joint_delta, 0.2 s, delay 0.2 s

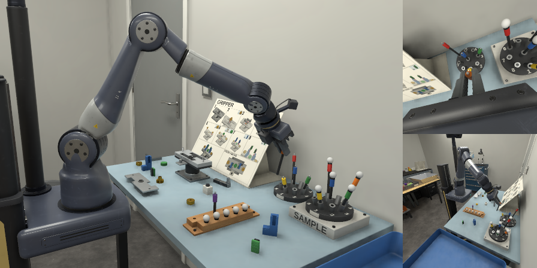R joints 32 36 78 38 40 126, 610 -239 181, 62 8 -78, 0 -99 -11, 12. Torso joints 508. Base. Camera -155 -959 480, 52 82 -24, 85 -53 2

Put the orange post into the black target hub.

R442651242354583765488 B500500500
